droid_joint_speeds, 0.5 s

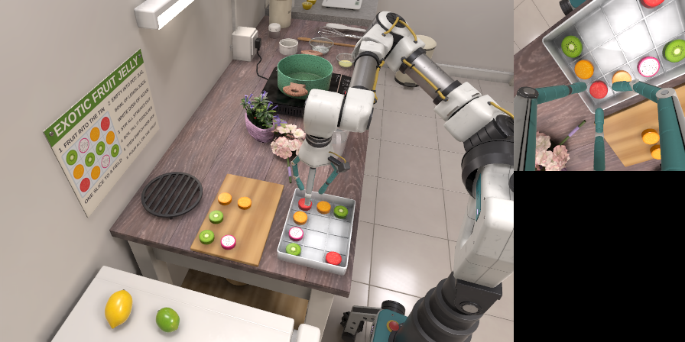R joints 121 30 -95 128 110 -88 58, 449 -33 76, 2 -8 -100, 79 61 -4, 47, tips 0 -30 199, 26 15 199, -26 15 200. Torso joints 250. Base. Camera 303 640 808, 30 -66 -69, -91 -41 0

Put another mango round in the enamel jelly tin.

[-0.16, -0.25, -0.03, -0.72, -0.11, 0.01, -0.45, 0.73, 0.000, -0.002, 0.002, 0.000, 0.000, 0.000, 0.000, 0.000, 0.000, 0.003, 0.000, 0.000, 0.000]
